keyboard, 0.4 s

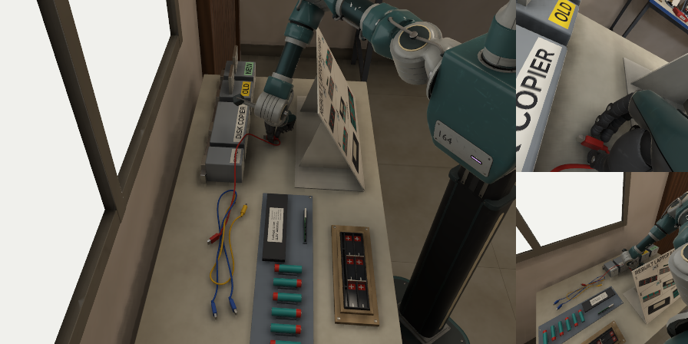R 52 995 1136, -7 100 3, 39 0 92, 16, tips 15 31 124, 24 63 126, 7 63 125, -10 40 64, -22 40 56. Base. Camera 1012, 0 71 70, 100 -1 0

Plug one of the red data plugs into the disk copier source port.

> d3 r20 w5 k6 q3 l1 z2 little 0 0 2
